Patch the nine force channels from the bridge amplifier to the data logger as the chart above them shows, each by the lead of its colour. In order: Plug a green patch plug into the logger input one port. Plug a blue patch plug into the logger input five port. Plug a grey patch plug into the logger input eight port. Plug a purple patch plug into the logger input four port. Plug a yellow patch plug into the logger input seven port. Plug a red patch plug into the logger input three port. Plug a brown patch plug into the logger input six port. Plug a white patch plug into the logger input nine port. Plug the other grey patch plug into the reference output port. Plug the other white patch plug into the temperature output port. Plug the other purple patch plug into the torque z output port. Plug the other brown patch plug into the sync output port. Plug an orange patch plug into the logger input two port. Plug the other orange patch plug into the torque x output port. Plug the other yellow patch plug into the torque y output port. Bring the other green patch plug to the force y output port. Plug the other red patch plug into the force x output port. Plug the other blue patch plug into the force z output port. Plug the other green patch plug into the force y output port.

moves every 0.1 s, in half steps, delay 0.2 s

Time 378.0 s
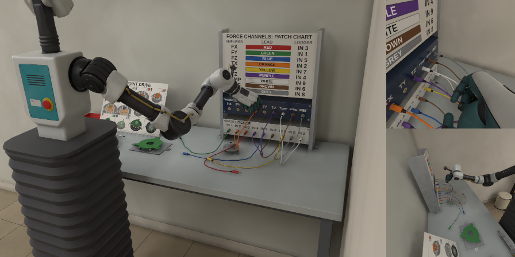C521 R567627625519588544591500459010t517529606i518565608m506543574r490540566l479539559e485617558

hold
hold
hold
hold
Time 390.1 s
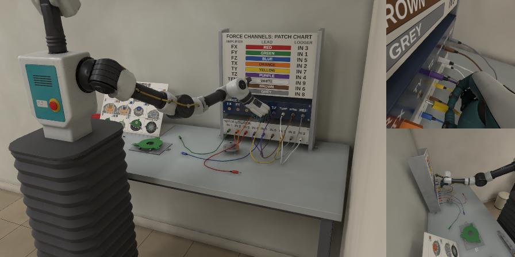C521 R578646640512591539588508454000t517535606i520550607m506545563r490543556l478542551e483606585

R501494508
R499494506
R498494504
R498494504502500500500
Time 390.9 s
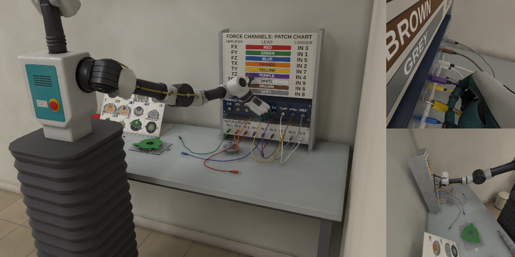C521 R580645643516591538583508445000t517535606i520550607m506545563r490543556l478542551e483597593

R496478500510484495500
R498478502510486495500
R496484504508490495500
R499488506
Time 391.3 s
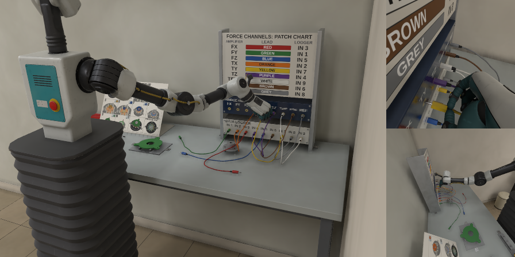C521 R580643642515589543588508454000t518535606i520550608m506545563r490543556l478542551e483604586

R499492508
R499492510
hold
hold
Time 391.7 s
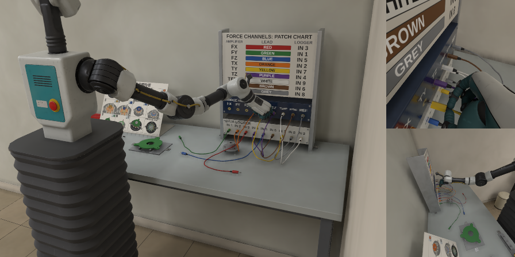C521 R580642642514587546590508457000t518535606i520551608m506545563r490543556l478542551e484606584

R499490512
R499488516
R497490514
hold
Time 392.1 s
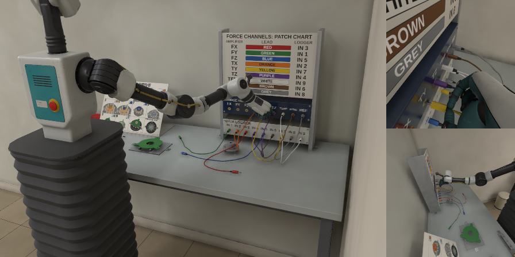C521 R580642643514587547590508458000t518535606i520551608m506545563r490543556l478542551e484605585

hold
hold
R497492506
R495492509
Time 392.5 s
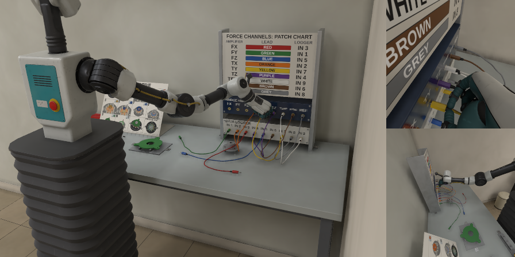C521 R580642644514587547590508458000t518535606i520551608m506545563r490543556l478542551e484605585

R495490514
R496490520
R498490526
R499490528
hold
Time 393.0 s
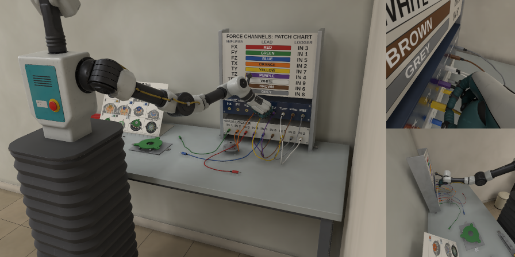C521 R580641644514588546590508457000t518535606i520551608m506545563r490543556l478542551e484604587

R498490520
hold
hold
hold
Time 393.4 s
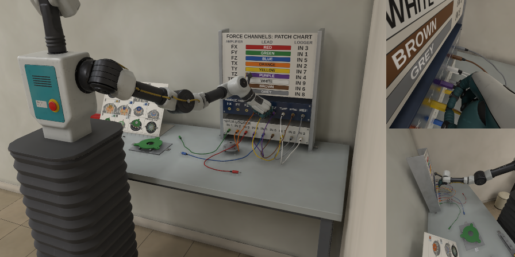C521 R580642645514588546590508457000t518535606i520551608m506545563r490543556l478542551e484601588

R497492508
R496492498
R493492495
R491492493
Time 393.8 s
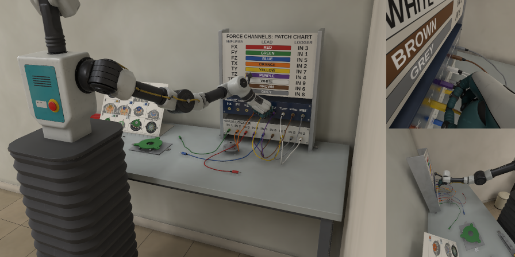C521 R580642645514587547590508457000t518535606i520551608m506545563r490543556l478542551e484602588

hold
R493492495
hold
hold
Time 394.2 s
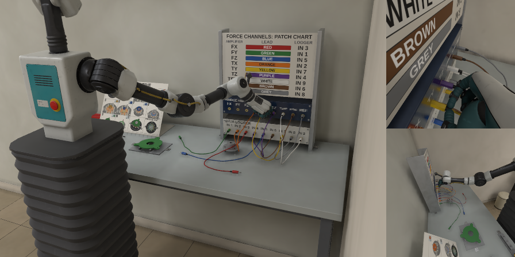C521 R580641645514587547590508458000t518535606i520552609m506545563r490543556l478542551e484605586

R496494498t500507497i501491494m500500501r500500501
R498494500t500501500i500499497m500499505r500500503l500500502
R498494500t500496501i499510499m500498508r500498507l501497505
Rt499494500i498513499m500499505r500498508l501497507
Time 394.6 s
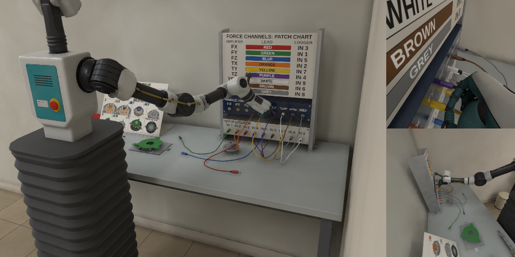C521 R580641645514587547590508458000t518535606i519551608m506545564r490543557l478542551e484604586

Ri498512500m500500502
Ri499505500m500500502r500499503l500500504
Rr500500502
Rm500500502r500500501
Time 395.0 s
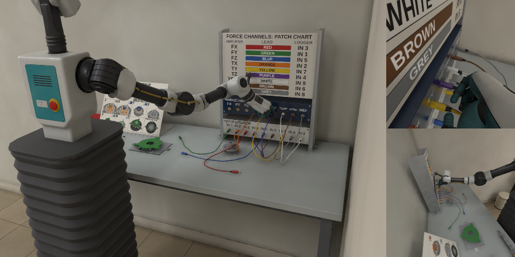C521 R580641645514587547590508458009t517530606i518564607m506543570r490541565l479539558e484604586

R496494496m500500502r500500501
R495488494i500501501m500500502
R493480491m500500502
R491474487
R484468481i500499500
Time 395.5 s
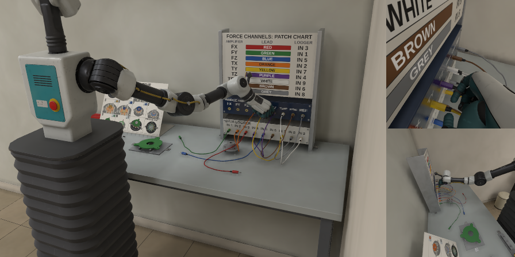C521 R580641645514587547590508458010t517529606i518565608m506543573r490540566l478539560e484604586

R478462476498498500500
R465460473498492500500
R451458472494484499500
R440462477492476499500
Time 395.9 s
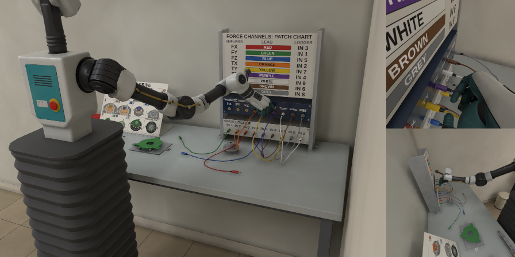C521 R578635642514587547590508458010t517529606i518565608m506543574r490540566l478539560e484608582

R430470486488468499500
R429480494488464499500
R430486502488464499500
R428492505488464499500
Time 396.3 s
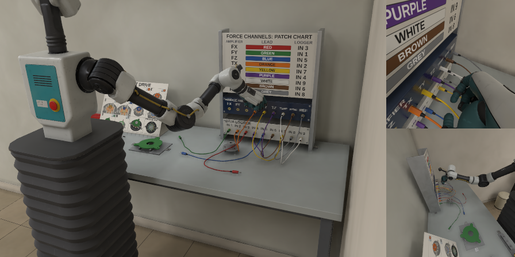C521 R567629637509589544596505471010t517529606i518564608m506543574r490540566l478539560e484615572

R426494507486464499500
R424494507488464499500
R422492507490470499500
R428494503492478499500
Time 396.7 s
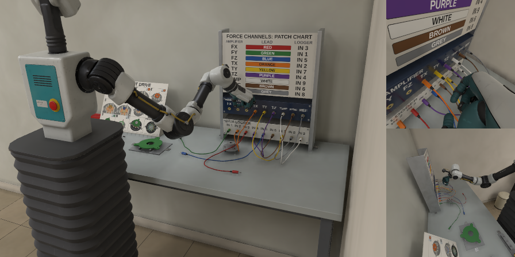C521 R553628638500593537600502494010t517529606i518564608m506543574r490540566l478539560e481620566

R440494499
R458496498498494500500
hold
hold
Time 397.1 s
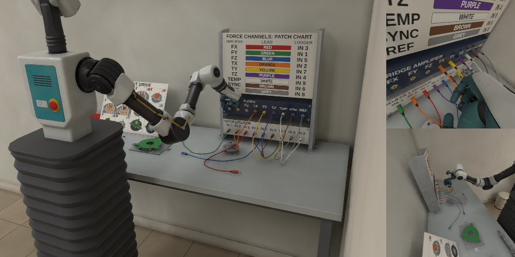C521 R540627638496595531600501510010t517529606i518564608m506543574r490540566l478539560e477624564

hold
hold
hold
hold
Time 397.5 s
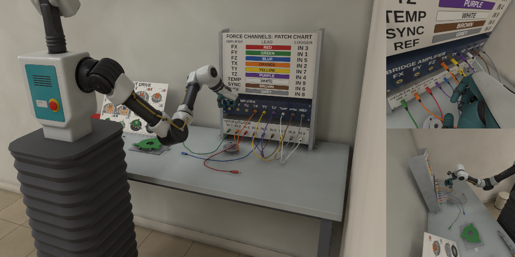C521 R538627638495595531599501511010t517529606i518564608m506543574r490540566l478539560e476625564

B500503500
B500512500
B500524500
B500537500
B500549500
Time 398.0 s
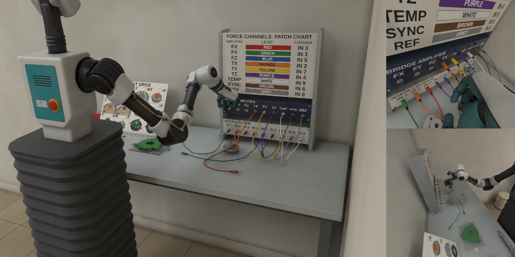C521 R537628639495595531599502511010t517529606i518564608m506543574r490540566l478539560e475625565

B500557500
B500561499
B500563499
B500562500
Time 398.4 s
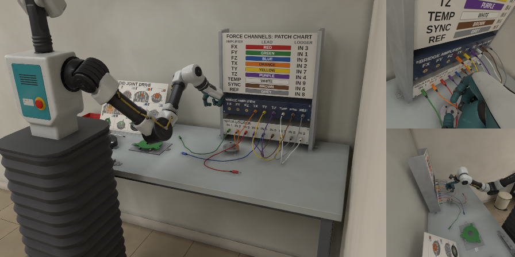C521 R518627647495595531599501511010t517529606i518564608m506543574r490540566l478539560e457625574

B500558500
B500551500
B500543500
B500530500
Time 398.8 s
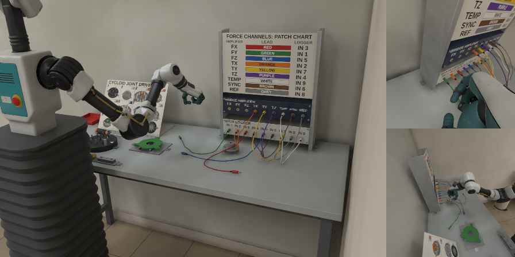C521 R492627659495595531599501511010t517529606i518564608m506543574r490540566l478539560e429625585

B500517500
hold
hold
hold
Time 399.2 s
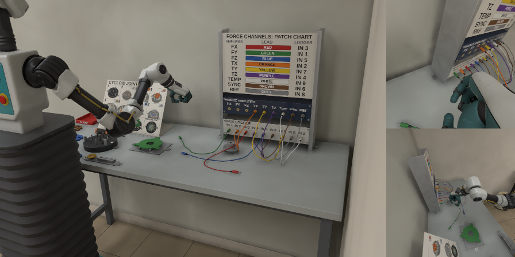C521 R481627664496595531599501511010t517529606i518564608m506543574r490540566l478539560e422625589

hold
hold
hold
hold
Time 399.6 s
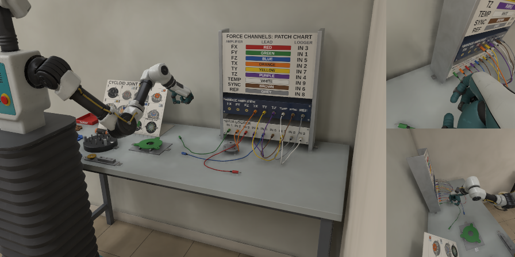C521 R484628663495595531599502511010t517529606i518564608m506543574r490540566l478539560e422625589

hold
hold
R497510506500498500500
R493524515
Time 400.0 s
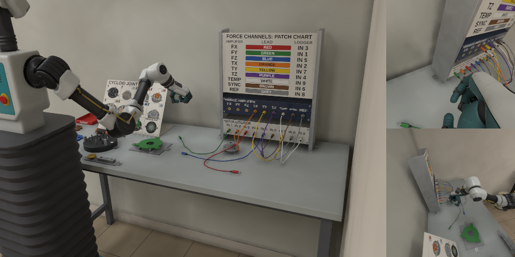C521 R482627663495595531599501511010t517529606i518564608m506543574r490540566l478539560e421625589

R490544523498494498500
R489558529498492498500
R489574535498488498500
R489584539498486498500
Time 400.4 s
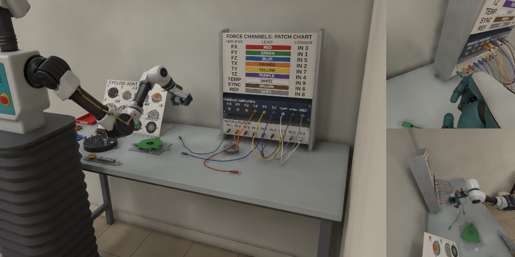C521 R482634666495595530599501514010t517529606i518564608m506543574r490540566l478539560e417627591

R488590541496486498500
R488592541496486496500
R487594539498486496500
R489592535498488496500
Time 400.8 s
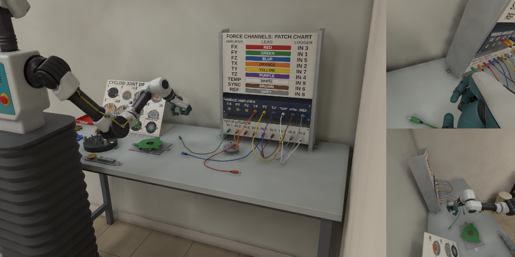C521 R480648673493596528598501521010t517529606i518564608m506543574r490540566l478539560e412630594

R492584527500492498500
R494572521500494498500
R495558511
R495540507
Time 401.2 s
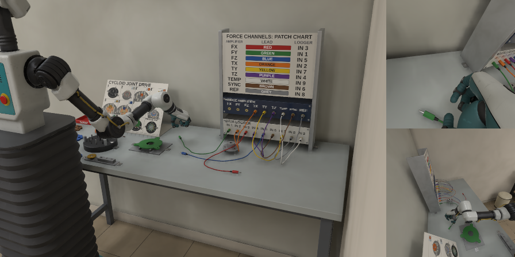C521 R479667680492597525596500529010t517529606i518564608m506543574r490540566l478539560e407631599

R496520502
R498506500
hold
R498496498
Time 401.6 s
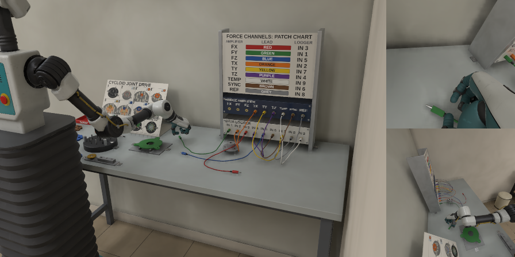C521 R478677682492597525595500531010t517529606i518564608m506543574r490540566l478539560e405631601

hold
R498502498500502500500
R496516496500506500500
R496526496
R496526496500504500500
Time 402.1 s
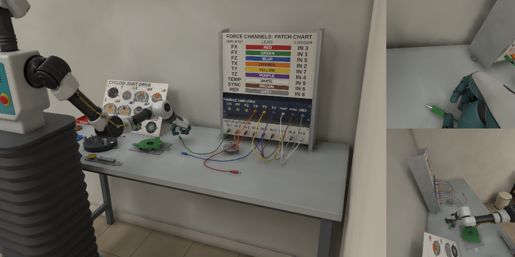C521 R478678682492597525595500530010t517529606i518564608m506543574r490540566l478539560e405631601

R496522498
R496516498
R498510500
hold
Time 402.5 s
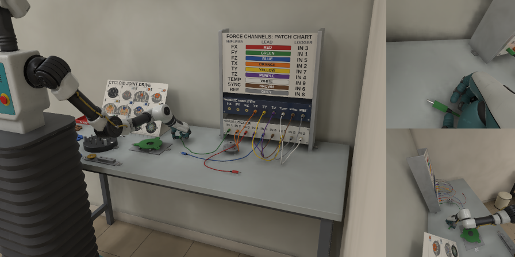C521 R478683681493597525596500527010t517529606i518564608m506543574r490540566l478539560e404631602

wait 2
Rt501501500i500501500
Rt500505500i500495500
hold
Rt500504500
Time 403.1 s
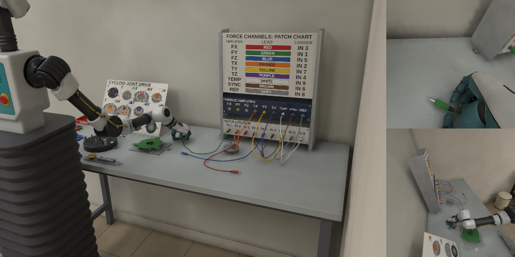C521 R478684682493597525596500527010t517529606i518564608m506543574r490540566l478539560e404631602

Ri501495500
Ri501495500
Rt500502500i501495500
Rt500503500i500495500
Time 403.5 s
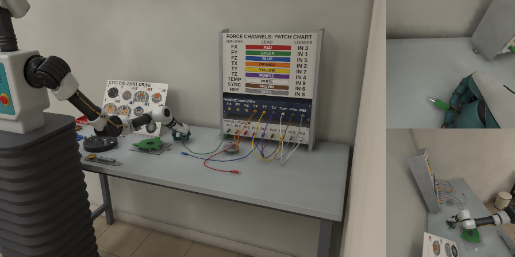C521 R478684682493597525596500527002t517534606i518559608m506543574r490540566l478539560e404631602

Rt500499500i500499500
Rt500501498i500498498r500500499l501500499
Rt501503498i501496497m500500497r500500497l501500497
Rt501505498
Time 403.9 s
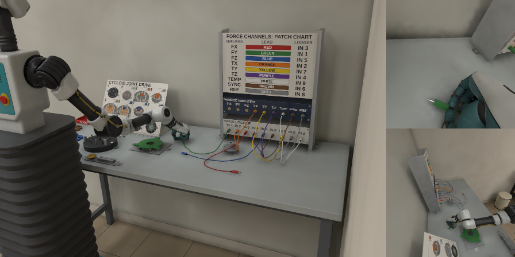C521 R478684682493597525596500527000t517535606i519554608m506543574r490540566l478539560e404631602

Ri501495498m500500497r500500497l500500497
Rt500505498m500500497r500500497l500500498
Rt500503499i500497499m500500497l500500498
Ri500498499m500500497r500500497l501501498
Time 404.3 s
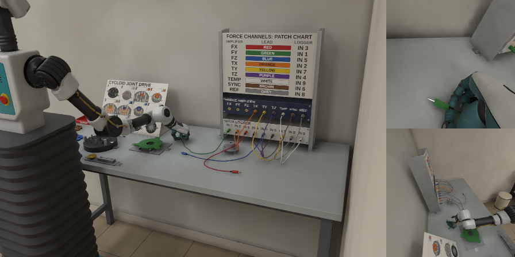C521 R478685682493597525596500527000t518535606i519553607m506543571r490540563l479539556e404631602

Rm500500497l501501498
Rr500501498l500501498
R498494498
R498484498
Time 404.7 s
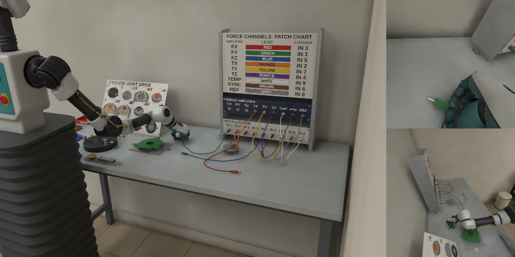C521 R478685682493597525596500527000t518535606i519553607m506543567r490540560l479540554e404631602

R498472498
R502456498
R505442493500502500500
R513420489502508500500
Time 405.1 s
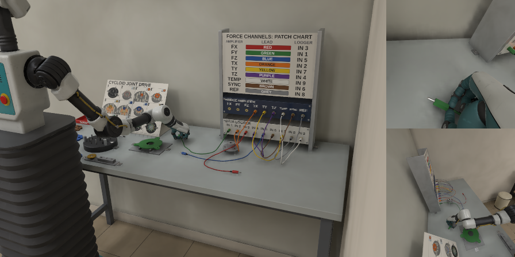C521 R478682681493597525596500527000t518535606i519553607m506543566r490541559l478541553e404631602

R523404484504516500500
R532392479506526499500
R540392474506532499500t500505498i500496499m500501499r500501499
R544400472506536499500i501496498m500501498r500501498l500501499
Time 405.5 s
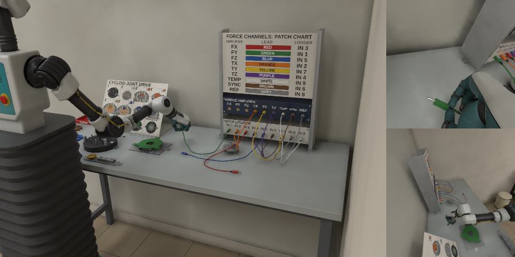C521 R481669680494596527597500522000t518535606i519553607m506543566r490541559l478541553e407631600

R545412470508538499500t501506497i501495498l500501498
R547424470508542499500t501507496i501494497m500501498r500501498
R547434470508542499500t500504498i500497499
R549444467508542499500r500501500
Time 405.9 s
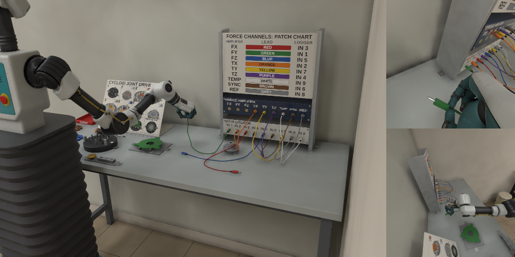C521 R490650675501595532600499499000t518536606i519553608m506544564r490542557l478542552e413627600

R549454465508540499500i501497498m500500501l501500501
R553458465508538497500r500500501
R553462467506532497500m500499502l500499501
R547466470504522500500
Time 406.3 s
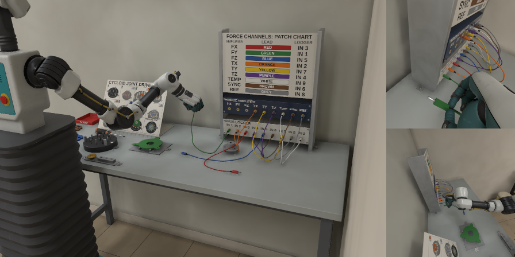C521 R500639669511593536596500471000t517536606i519553608m506545563r490543557l478542551e418621602

R536468477502512500500
R519480486
hold
R496496498
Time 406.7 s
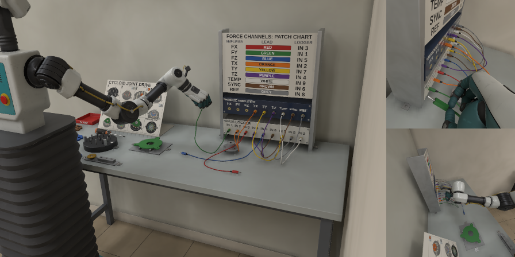C521 R511632663518591536589500455000t517536606i520553608m506544565r490543557l478541552e424615604

hold
hold
hold
hold
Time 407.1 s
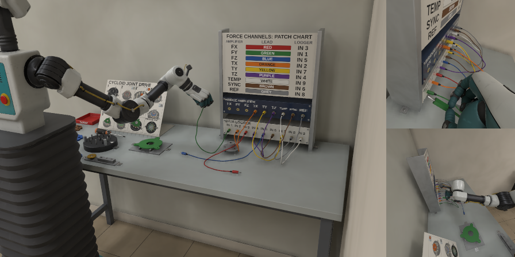C521 R511632662518592536589500455000t517536606i520553608m506544565r490543557l478541552e424615604

B500495500
B500485500
B500474500
B500465500
B500459500
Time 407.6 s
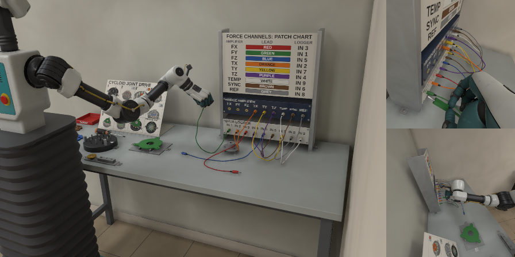C521 R512632662518592536589500455000t517536606i520553608m506544565r490543557l478541552e427615602

B500455500
B500454500
B500458500
B500464500
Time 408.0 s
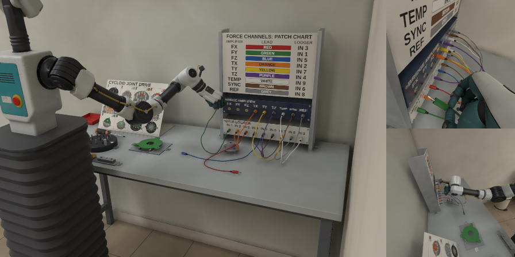C521 R529633654518592536589500455000t517536606i520553608m506544565r490543557l478541552e442615595

B500472500
B500481500
hold
hold
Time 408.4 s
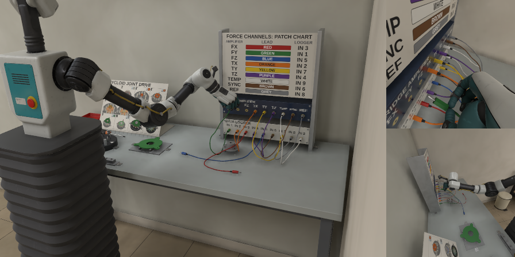C521 R544632647518592536589500455000t517536606i520553608m506544565r490543557l478541552e457616589

hold
hold
hold
hold
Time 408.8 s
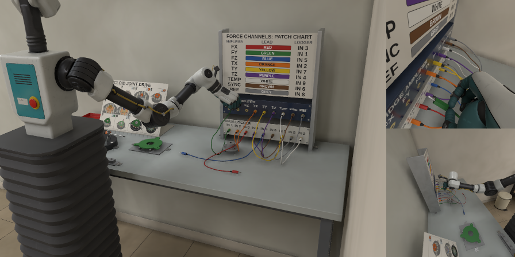C521 R544632648518592536589500455000t517536606i520553608m506544565r490543557l478541552e457616589

hold
hold
hold
hold
